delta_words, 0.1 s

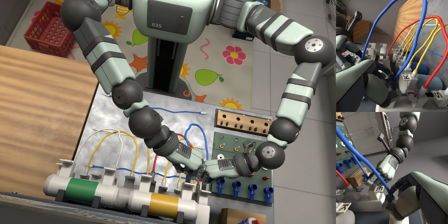R 120 629 97, 15 85 -50, 95 -26 -15, 0, tips 16 29 89, 16 44 91, 6 37 53, -8 36 47. L 172 706 92, -30 85 -43, 95 25 -16, 0, tips 16 -30 91, 17 -45 92, 5 -38 52, -8 -36 47. Base. Camera 956, 9 91 40, 100 -10 0

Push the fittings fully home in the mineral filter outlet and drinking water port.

R left 2 down 1 away 1 tipaway 0t501515493i503487491m500500500r500499500 L down 2 away 2 tipaway 0 open 1t500492496i500507496m500500500r500501501 B500500500
